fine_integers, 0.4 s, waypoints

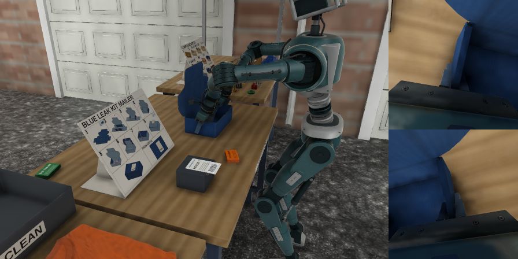R 490 -61 30, 39 -1 -92, -3 -100 0, 9. L 494 184 23, 37 -1 -93, -3 -100 0, 9. Base. Camera -22 1469 666, 35 -84 -42, -92 -38 -1
48991,-6060,2970,30716,-506,6315,934,49420,18435,2348,30846,-504,5840,946,0,0,0

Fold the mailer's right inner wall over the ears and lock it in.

48760,-6803,474,30801,-559,6079,769,49444,18278,1807,30743,-529,6047,831,5,-3,0
